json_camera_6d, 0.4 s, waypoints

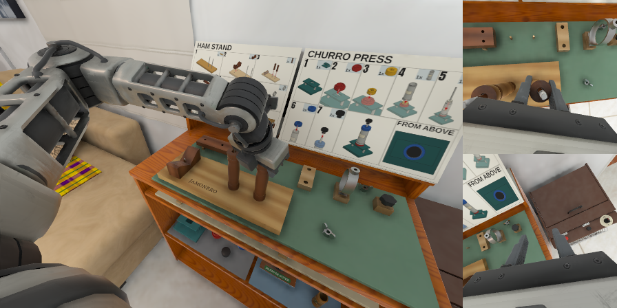R 458 49 203, 35 42 84, 75 41 -51, 50. L 82 34 416, 32 49 81, 71 44 -55, 32. Base. Camera 425, 0 -78 -62
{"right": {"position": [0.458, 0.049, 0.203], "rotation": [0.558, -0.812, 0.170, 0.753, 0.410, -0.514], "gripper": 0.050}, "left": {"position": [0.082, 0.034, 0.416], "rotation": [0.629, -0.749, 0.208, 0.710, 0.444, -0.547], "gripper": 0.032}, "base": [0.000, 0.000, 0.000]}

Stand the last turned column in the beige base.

{"right": {"position": [0.458, 0.049, 0.203], "rotation": [0.558, -0.812, 0.170, 0.753, 0.410, -0.514], "gripper": 0.050}, "left": {"position": [0.082, 0.034, 0.416], "rotation": [0.629, -0.748, 0.209, 0.710, 0.444, -0.547], "gripper": 0.070}, "base": [0.000, 0.000, 0.000]}
